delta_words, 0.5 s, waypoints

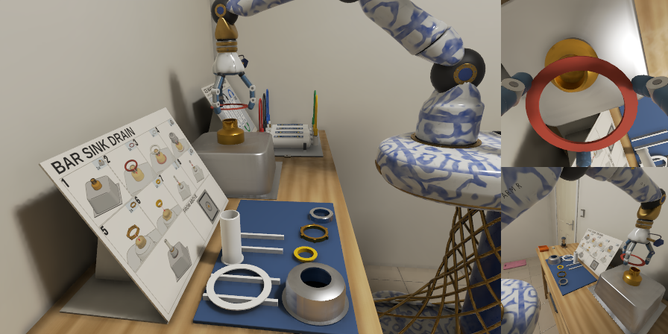R -66 160 949, 0 100 -1, 50 -1 -87, 108, tips 0 -65 147, 52 30 146, -53 29 147. Base. Camera 1202, -1 35 94, 100 4 0

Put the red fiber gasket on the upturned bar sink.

R left 6 down 12 away 26 ccw 5 close 15t500503500i495498501m505498500 B500500500
